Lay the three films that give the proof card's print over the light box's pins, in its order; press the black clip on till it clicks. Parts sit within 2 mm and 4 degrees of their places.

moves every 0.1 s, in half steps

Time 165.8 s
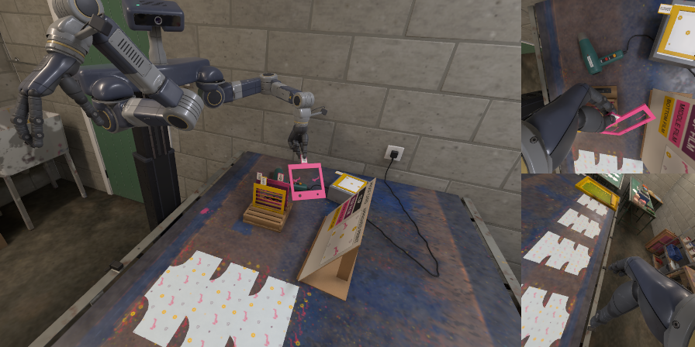C531 R408553368515599497448505414096t515488623i521606624m504606625r487607622l472604602e448559427 L554628499515573433519432429000t515459625i525447626m506447624r490457556l478458551e512570582

L548514575475474493500
L551518575475474490500
L554522573477476489500
L555524568477476489500
L560526564477474489500
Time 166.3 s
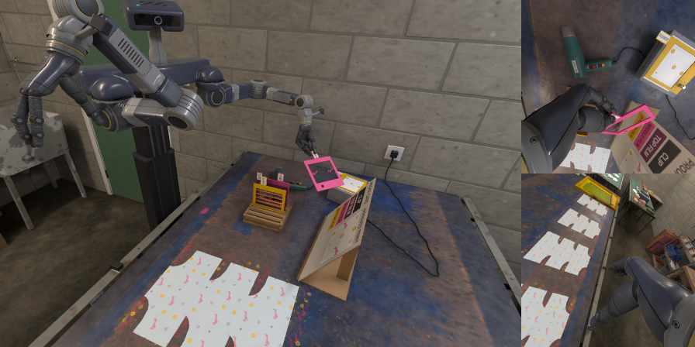C531 R408553368515599497448505414096t515488623i521606624m504606625r487607622l472604602e448559427 L572633522540551424527414456000t515459625i525447626m506447624r490457556l478458551e500582598

L562528560477474486500
L563530556478474485500
L566534551480474483500
L571540544481474482500
L573548537481474482500
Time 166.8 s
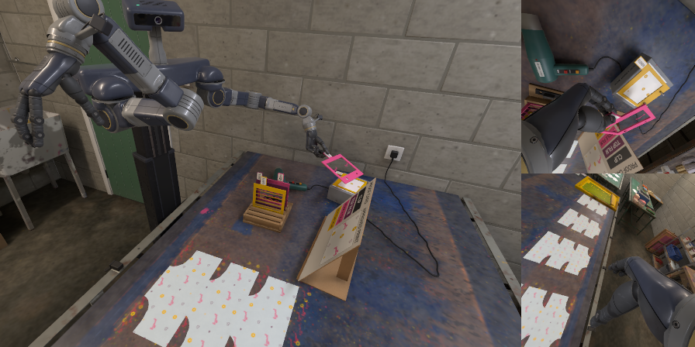C531 R408553368515599496448505414096t515488623i521606624m504606625r487607622l472604602e448559427 L590641536562530428522405479000t515459625i525447626m506447624r490457556l478458551e494596600

L568556528484476482500i492524487m498518489
L557562522487478485500
L536556513492486491500
L515544505498492494500
L503522500
